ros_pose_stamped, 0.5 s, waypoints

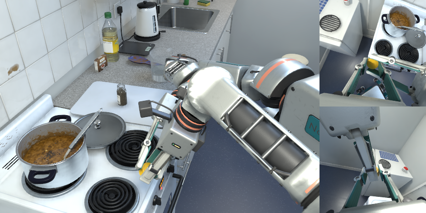R 553 -166 285, 72 57 -39, 69 -57 45, 38. L 556 -161 286, 33 -32 -89, -65 -76 3, 37. Camera 756 296 807, -36 -74 -57, -90 44 0
right_pose: {position: {x: 0.5527, y: -0.1657, z: 0.2853}, orientation: {x: -0.693, y: -0.464, z: -0.551, w: 0.041}}
right_gripper: {position: 0.0376}
left_pose: {position: {x: 0.5561, y: -0.1605, z: 0.2863}, orientation: {x: 0.914, y: -0.332, z: 0.213, w: 0.096}}
left_gripper: {position: 0.0374}

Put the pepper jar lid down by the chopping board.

right_pose: {position: {x: 0.5533, y: -0.1661, z: 0.2855}, orientation: {x: -0.693, y: -0.464, z: -0.551, w: 0.040}}
right_gripper: {position: 0.0284}
left_pose: {position: {x: 0.5552, y: -0.1600, z: 0.2863}, orientation: {x: 0.914, y: -0.332, z: 0.212, w: 0.096}}
left_gripper: {position: 0.0567}
